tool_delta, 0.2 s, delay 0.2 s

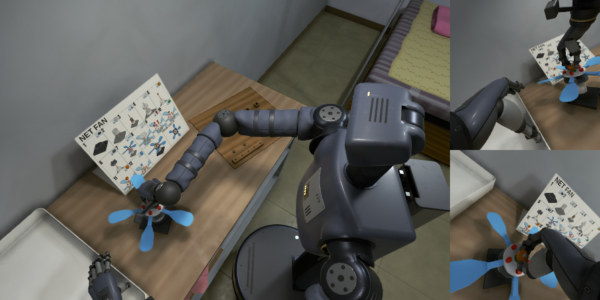R -220 936 409, 0 100 0, -76 0 65, 20, tips 14 30 124, 23 65 125, 5 64 125, -10 42 56, -22 42 51. L -292 936 182, -10 82 56, 60 50 -62, 96, tips 15 12 123, 21 -106 124, 4 -106 125, -12 -107 122, -28 -104 102. Base. Camera 1088, 4 82 57, 100 -5 0

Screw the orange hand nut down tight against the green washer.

R501500504499499591485t505524492i498489497m500489496r500500500l500500500 L499500501500500500500 B500500500
